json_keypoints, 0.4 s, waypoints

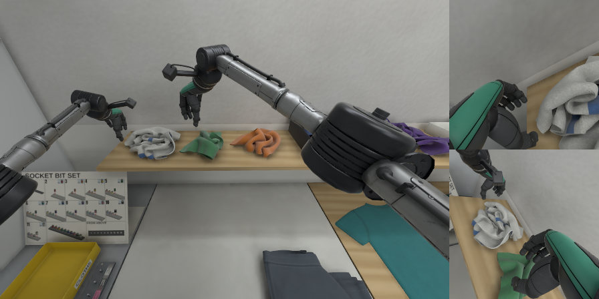R 641 106 1303, 6 5 -100, 81 58 8, 41, tips 15 19 124, 21 75 125, 4 75 125, -13 75 122, -28 77 110. L 739 407 1204, 19 6 -98, -94 -26 -20, 55, tips 15 -12 124, 21 -82 125, 4 -82 125, -13 -82 122, -28 -85 109. Base. Head 0 32. Camera 91 -1 1531, 85 0 -53, 0 -100 0
{"right": {"points": [633.1, 100.0, 1422.3, 616.4, 88.6, 1300.2, 665.5, 124.0, 1305.3], "thumb": [15.1, 18.9, 124.5], "index": [21.3, 74.8, 125.4], "middle": [4.1, 74.6, 125.5], "ring": [-12.6, 75.0, 121.9], "little": [-27.9, 77.1, 109.6]}, "left": {"points": [716.4, 399.5, 1321.8, 703.9, 396.5, 1196.6, 775.0, 416.5, 1211.8], "thumb": [14.8, -11.9, 124.0], "index": [21.1, -82.2, 125.2], "middle": [3.9, -82.3, 125.2], "ring": [-12.8, -82.5, 121.5], "little": [-27.8, -84.6, 109.3]}, "base": [0.0, 0.0, 0.000], "head": [-0.001, 0.559]}

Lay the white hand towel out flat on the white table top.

{"right": {"points": [632.2, 100.7, 1422.8, 615.4, 89.1, 1300.6, 664.6, 124.6, 1305.7], "thumb": [15.0, 18.9, 124.4], "index": [21.4, 75.3, 125.4], "middle": [4.1, 74.5, 125.5], "ring": [-12.7, 75.7, 121.9], "little": [-27.9, 77.3, 109.6]}, "left": {"points": [715.5, 399.0, 1284.8, 702.9, 398.4, 1159.7, 776.0, 407.3, 1174.9], "thumb": [14.9, -11.9, 124.0], "index": [21.1, -81.2, 125.2], "middle": [3.9, -81.2, 125.2], "ring": [-12.8, -82.3, 121.6], "little": [-27.6, -84.0, 109.3]}, "base": [0.1, 0.2, 0.000]}
